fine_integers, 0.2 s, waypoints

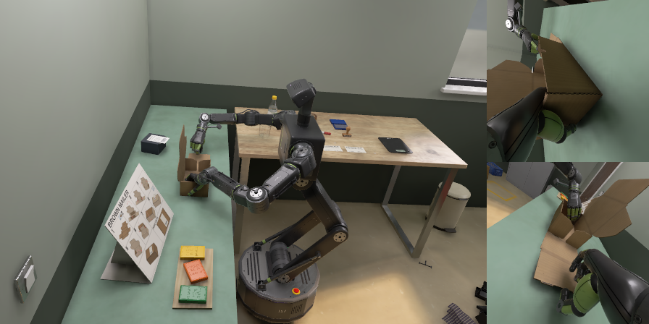R 541 -270 21, 6 20 -98, 22 95 21, 22, tips 17 21 106, 17 72 107, 6 44 74, -10 40 66, -21 39 60. L 563 121 20, 55 4 -83, -4 100 2, 4, tips 14 -32 124, 21 -51 124, 3 -52 125, -12 -52 122, -28 -52 109. Base. Camera 458 1694 1130, -8 -86 -50, -99 4 9
54066,-27022,2113,3525,30717,3254,2165,1683,2125,10625,1662,7225,10736,615,4354,7419,-964,4028,6599,-2089,3909,5976,56287,12075,1979,-382,25558,434,447,1365,-3169,12443,2051,-5075,12413,334,-5157,12485,-1232,-5186,12217,-2801,-5158,10935,0,0,0

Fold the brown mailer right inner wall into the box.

54122,-26991,2121,3526,30722,3214,2195,1700,2078,10593,1630,7225,10730,614,4362,7398,-969,4028,6594,-2106,3912,5940,56264,12104,1002,-401,25434,436,0,1694,-5393,11739,2056,-4442,12082,484,-4567,12142,-1180,-4864,12087,-2726,-5069,10864,1,13,2
